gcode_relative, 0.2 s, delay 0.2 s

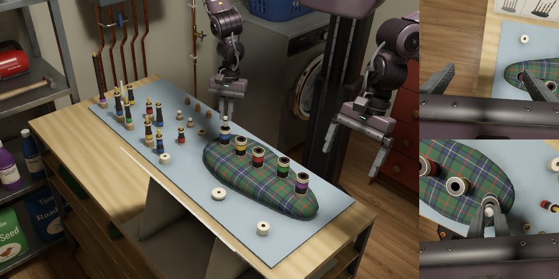R 500 -128 177, 19 8 -98, 38 -93 0, 14. L 611 301 290, 34 -5 -94, -15 -99 0, 110. Base. Camera 1389 499 903, -63 -49 -60, -61 79 0

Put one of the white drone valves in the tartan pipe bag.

T1 G91 G1 X0.0 Y-0.3 Z-3.7 A0.0 B0.0 C0.0 S0.4
